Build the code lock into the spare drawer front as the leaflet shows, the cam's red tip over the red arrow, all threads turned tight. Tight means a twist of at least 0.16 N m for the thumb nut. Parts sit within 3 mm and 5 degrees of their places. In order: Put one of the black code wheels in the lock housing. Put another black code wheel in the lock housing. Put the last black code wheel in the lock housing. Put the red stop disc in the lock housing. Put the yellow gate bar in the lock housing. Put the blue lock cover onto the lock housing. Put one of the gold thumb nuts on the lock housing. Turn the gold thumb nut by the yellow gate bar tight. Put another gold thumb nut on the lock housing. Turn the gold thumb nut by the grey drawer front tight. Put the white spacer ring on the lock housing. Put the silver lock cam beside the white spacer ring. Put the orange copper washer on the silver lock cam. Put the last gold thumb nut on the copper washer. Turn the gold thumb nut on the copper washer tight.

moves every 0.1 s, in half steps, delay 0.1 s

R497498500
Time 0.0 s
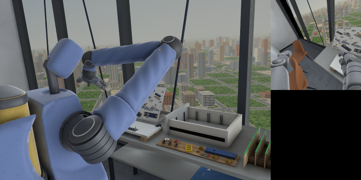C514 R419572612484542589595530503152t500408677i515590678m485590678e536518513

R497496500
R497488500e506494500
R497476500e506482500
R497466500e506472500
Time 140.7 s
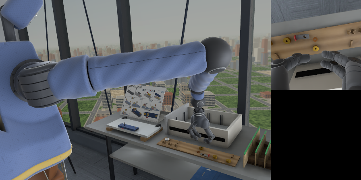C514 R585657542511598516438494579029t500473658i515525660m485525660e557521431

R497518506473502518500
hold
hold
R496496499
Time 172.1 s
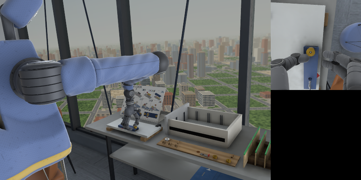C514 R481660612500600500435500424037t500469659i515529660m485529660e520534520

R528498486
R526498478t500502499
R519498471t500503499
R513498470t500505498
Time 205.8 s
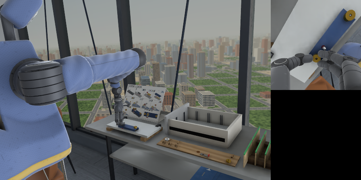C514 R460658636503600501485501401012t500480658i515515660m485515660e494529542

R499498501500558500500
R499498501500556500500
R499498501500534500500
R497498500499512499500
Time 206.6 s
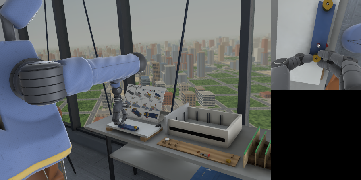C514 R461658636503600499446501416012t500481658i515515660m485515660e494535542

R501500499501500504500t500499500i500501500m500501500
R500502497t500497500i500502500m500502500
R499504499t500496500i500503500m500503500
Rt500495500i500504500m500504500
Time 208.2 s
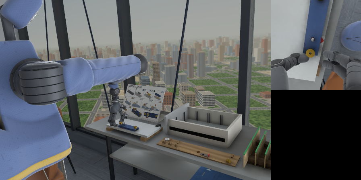C514 R454659634500600500446500416038t500468659i515529661m485529660e495537541

R530498488
R531500481t500504499
R524498473
R516498473t500505499
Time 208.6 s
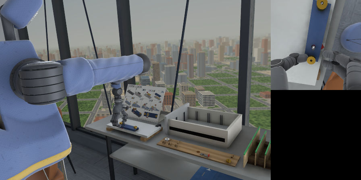C514 R461660630500600500446500416039t500467659i515529661m485529660e501536537

R516496499t500505499
R512498530t500504499
R482498545500500500500t500500499
R451500539t500498500e447506535
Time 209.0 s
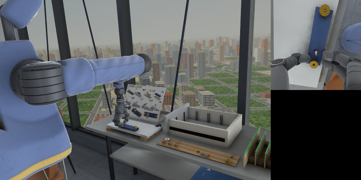C514 R463659633500600500446500416035t500472658i515529661m485529660e501537538

R448498506e471502519
R465496475e504502496
R496496473e517502489
R520498486
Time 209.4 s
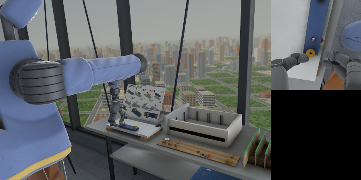C514 R454659634500600500446500416038t500468659i515529660m485529660e496536541

R531500489
R531500481t500504499
R523498472t500505499
R516496473
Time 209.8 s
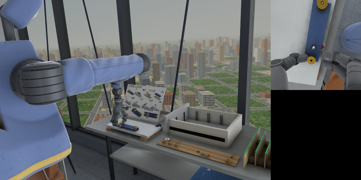C514 R460660631500600500446500416040t500467659i515529660m485529660e499536539

R517498497t500505499
R514498528t500504499
R482498545t500501500
R451498539t500499500
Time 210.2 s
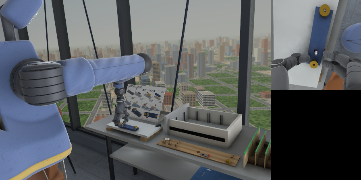C514 R463659633500600500446500416035t500472658i515529660m485529660e501536538

R446498505t500498500
R465498475
R496496476
R520496489
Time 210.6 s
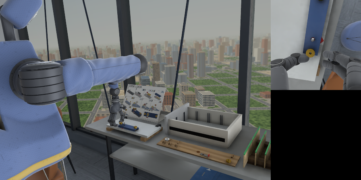C514 R454660634500600500446500416038t500468659i515529660m485529660e496537541

R530498488
R531498481t500503499
R526498472t500505499
R517498472
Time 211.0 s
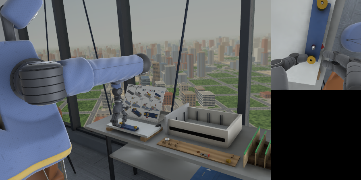C514 R460659631500600500446500416040t500466659i515529660m485529660e499537539

R516498499t500505499
R512498530t500504499
R484498544t500500499e453500535
R453498538t500499500e447506537
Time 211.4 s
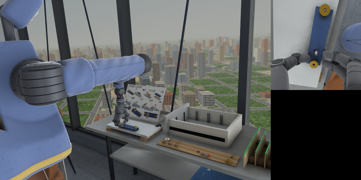C514 R463659633500600500446500416035t500472658i515529660m485529660e501537538

R448496506e473506518
R464498477t500499501
R495496474
R520498486t500499500
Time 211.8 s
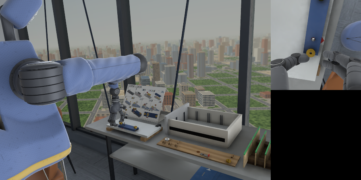C514 R454659634500600500446500416037t500469659i515529660m485529660e496536541

R533500488
R531500481t500503499
R523498472t500504499
R517498472t500505499
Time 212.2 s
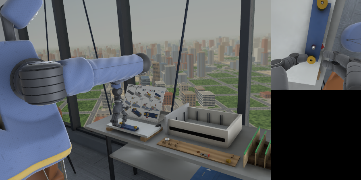C514 R460660631500600500446500416040t500466660i515529660m485529660e499536539

R518498499t500506498
R512498530
R482498545t500500499
R453498538t500498501
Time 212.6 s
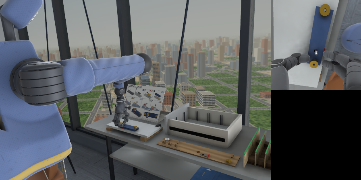C514 R463659633500600500446500416035t500472658i515529660m485529660e501536538

R446498505t500498501
R465496475
R495496474
R520496489
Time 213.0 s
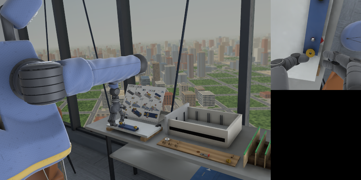C514 R455659634500600500446500416039t500467660i515529660m485529660e496537541

R530498488
R531498481
R526498472t500505498
R517498472
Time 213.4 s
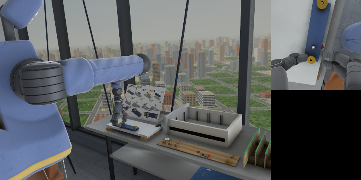C514 R461659631500600500446500416040t500467660i515529660m485529660e501536537

R516498499t500505498
R512498530t500504499
R482498545t500501500e453504532
R454498542t500499501e444506537
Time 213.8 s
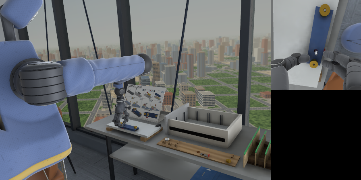C514 R463659633500600500446500416035t500472658i515529660m485529660e501537538

R461498524t500498501e460502528
R486498505e484500510
Rt500499500e499508501
hold
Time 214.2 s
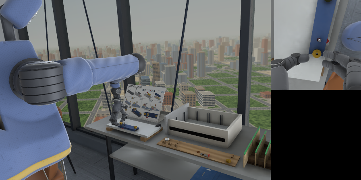C514 R457659638500600500446500416037t500470659i515529660m485529660e493536543

hold
R486496483
R475496469
R492496474
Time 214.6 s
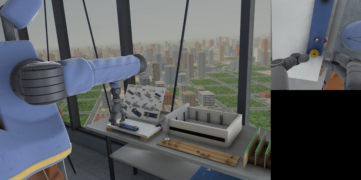C514 R456660635500600500446500416037t500470659i515529660m485529660e494537542

R517498489
R531500489
R531498481t500503499
R526498472t500504499
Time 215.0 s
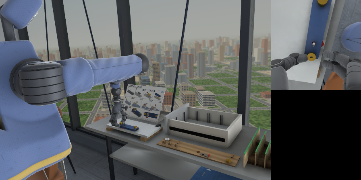C514 R459659633500600500446500416040t500467660i515529660m485529660e498537540

R516498473
R516498499t500505499
R512498530t500504499
R484498544t500501500
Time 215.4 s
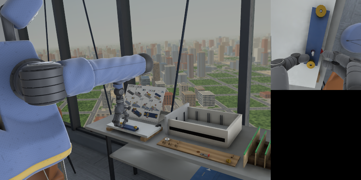C514 R463659631500600500446500416036t500471659i515529660m485529660e502536536

R451498539t500499500
R448498506t500498500
R464496477
R495496474
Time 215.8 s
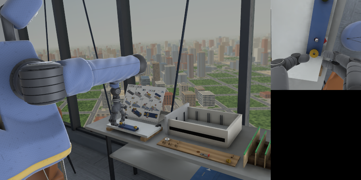C514 R455660635500600499445500416036t500470659i515529660m485529660e495537542

R520498489
R531498489
R531498481t500503499e523494486
R524498473t500504499
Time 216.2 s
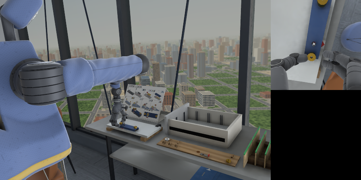C514 R459659633500600500446500416040t500466659i515529660m485529660e498537540

R517498472t500505499
R517498497
R514498528t500504499
R484498544t500501500
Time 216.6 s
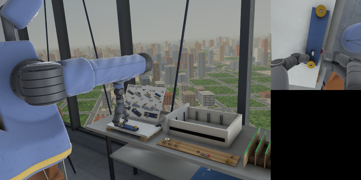C514 R463659631500600500446500416036t500471659i515529660m485529660e502536537

R453500538t500499500
R446498508t500498500
R464496477
R495496474
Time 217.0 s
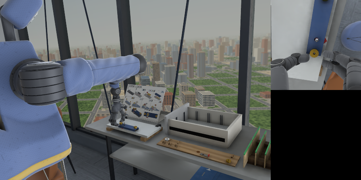C514 R455660636500600500445500416037t500470658i515529660m485529660e494537542

R520498486
R531498489
R531498481t500503500
R523498472t500504499
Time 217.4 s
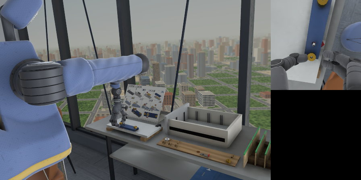C514 R459659632500600500446500416040t500466659i515529660m485529660e499536539

R517498472t500505499
R518498499
R512498530t500504499
R482498545t500500499
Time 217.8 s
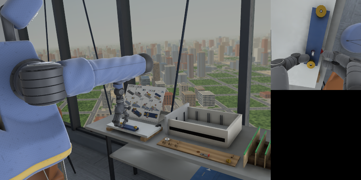C514 R463659631500600500446500416036t500471659i515529660m485529660e502536536

R451498539t500499500
R448498506
R465496475
R495496474
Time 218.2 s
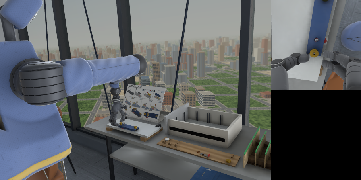C514 R455660635500600499445500416036t500470658i515529660m485529660e495537542

R520498489t500499500
R531500489
R531498481t500503499
R523496472e526492483
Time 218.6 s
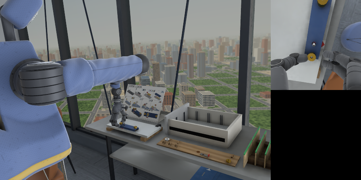C514 R459660633500600500446500416040t500467659i515529660m485529660e498537540

R516496473t500505499e521494485
R518498499
R514500528
R484500544t500501500
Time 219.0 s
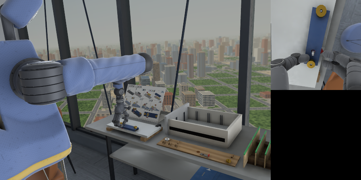C514 R463659631500600500446500416036t500471658i515529660m485529660e502536537

R453498538t500499500
R446498505
R465496475
R495496474t500499500
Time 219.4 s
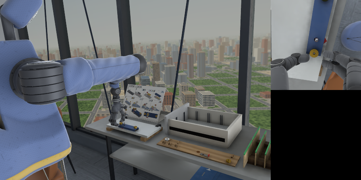C514 R455660634500600500446500416037t500470659i515529660m485529660e496537541

R520496489
R531498489
R531498481t500503499
R523498472t500504499
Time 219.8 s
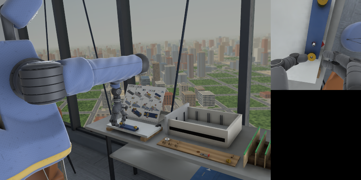C514 R459659633500600500446500416040t500467659i515529660m485529660e498537540

R516498473t500505499
R518498499
R514496528t500504499
R482498545t500500499
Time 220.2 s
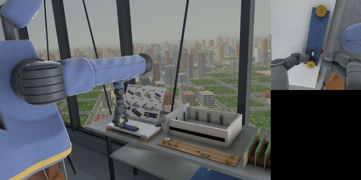C514 R463659631500600500446500416036t500471659i515529660m485529660e502536536

R454500542t500499500
R460498525
hold
hold
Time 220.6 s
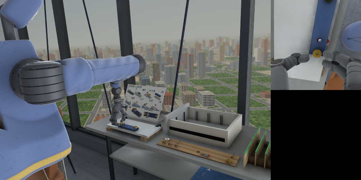C514 R457659638500600499446499416036t500470658i515529660m485529660e493538543

R500498497t500499500
R496498496
R483498480
R478496466
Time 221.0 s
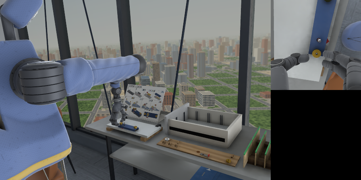C514 R457660637500600500446500416037t500470658i515529660m485529660e494538543

R495496474
R517496489
R530498488
R531498481t500504499
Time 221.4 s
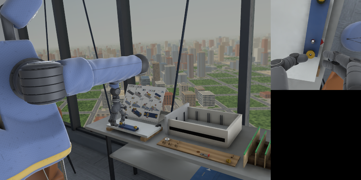C514 R457659633500600500446500416040t500466659i515529660m485529660e497537540

R524498473t500505499e524496485
R516498473t500506499
R516498499
R512498530t500504499
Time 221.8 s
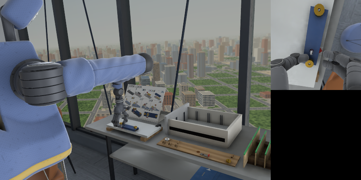C514 R462659629500600500446500416037t500470659i515529660m485529660e503536536

R484500544t500500499
R453500538t500498500
R448498506
R464496477
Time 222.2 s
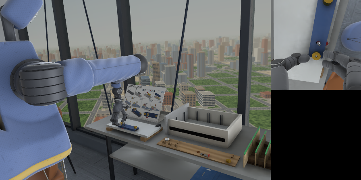C514 R457660637500600499446499416036t500470658i515529660m485529660e495537541

R495496474
R520498486
R530498488
R531498481t500504499
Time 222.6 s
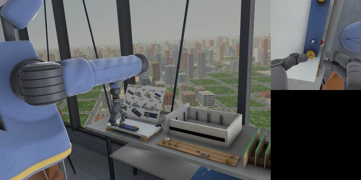C514 R457659633500600500446500416040t500466659i515529660m485529660e497537540

R524498473
R517498472t500505499
R517498497t500505499
R512498530t500505499
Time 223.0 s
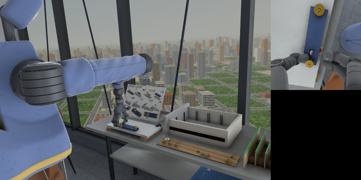C514 R462659629500600500446500416037t500469659i515529660m485529660e503536536

R482498545t500501500
R451498539t500498500
R448498506
R465496475
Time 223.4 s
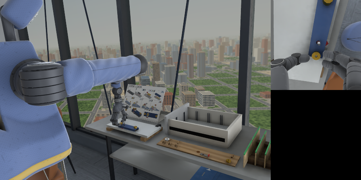C514 R457659637500600499446499416036t500471659i515529660m485529660e495538541

R495496474
R520498489e510494493
R531500489e516498487
R531498481t500504499e524502485
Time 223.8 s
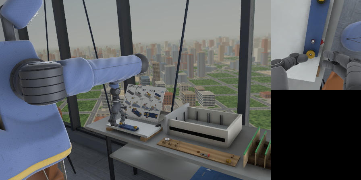C514 R457659634500600500446500416040t500467659i515529660m485529660e497537540

R524500471e529504481
R517496472t500505499
R517498497t500505499
R514496528t500505499
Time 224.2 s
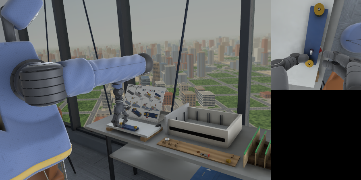C514 R463659630500600500446500416036t500470659i515529660m485529660e502536536

R484500544t500501500
R453500538t500499500
R448498506t500498500
R465496475
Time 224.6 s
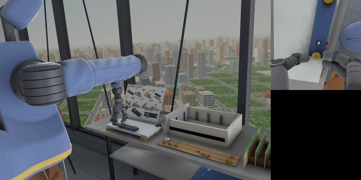C514 R456659636500600499445499416036t500471659i515529660m485529660e495537542

R495498474
R519498488
R530500488
R531500481
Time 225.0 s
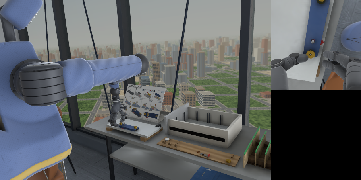C514 R457659633500600500446500416040t500466659i515529660m485529660e497537540

R526498472t500505499
R517496472
R516496499t500505499
R512498530t500504499
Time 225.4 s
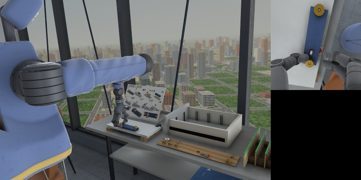C514 R462659629500600500446500416037t500469659i515529660m485529660e503537536

R484500544t500501500
R453500538t500499500
R446498508t500498500
R464496477e501498499
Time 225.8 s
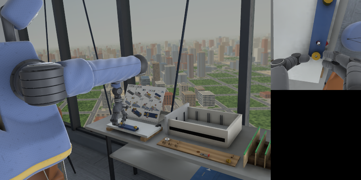C514 R457660637500600499446499416036t500471659i515529660m485529660e495538541

R495496474
R521496488
R533498488
R531498481t500503499
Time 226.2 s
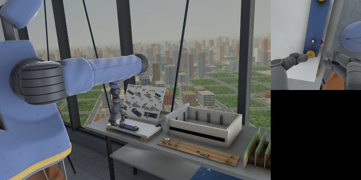C514 R457659633500600500446500416040t500467659i515529660m485529660e497537540

R523498472t500504499
R517498472t500505499
R518498499
R514498528t500505499
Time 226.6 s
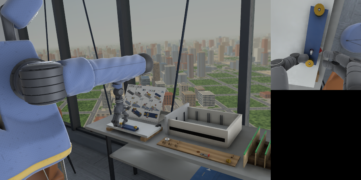C514 R463659630500600500446500416036t500470659i515529660m485529660e502536536

R482498542t500501500
R454500542t500499500
R460498525t500498500
hold
